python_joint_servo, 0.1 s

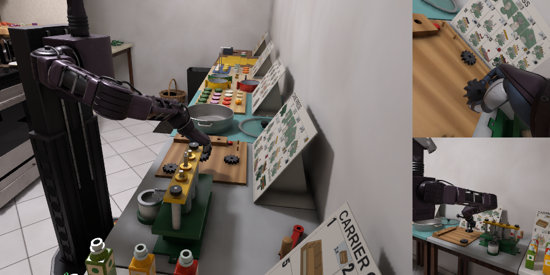R joints 84 19 -112 103 37 -58 84, 491 51 892, 1 0 -100, 92 39 0, 27, tips 13 10 104, 12 63 105, 6 38 53, -8 34 48, -18 34 44. Torso joints 705. Base. Camera 863 -798 1408, -35 83 -43, 92 39 2
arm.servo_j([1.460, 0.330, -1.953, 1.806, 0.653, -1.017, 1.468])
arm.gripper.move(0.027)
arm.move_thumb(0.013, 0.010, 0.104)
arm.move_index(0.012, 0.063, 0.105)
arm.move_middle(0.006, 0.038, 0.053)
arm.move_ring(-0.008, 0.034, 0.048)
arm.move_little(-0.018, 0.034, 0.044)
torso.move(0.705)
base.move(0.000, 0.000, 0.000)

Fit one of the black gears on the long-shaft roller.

arm.servo_j([1.610, 0.409, -1.924, 1.896, 0.824, -0.974, 1.320])
arm.gripper.move(0.012)
arm.move_thumb(0.014, 0.028, 0.101)
arm.move_index(0.015, 0.046, 0.101)
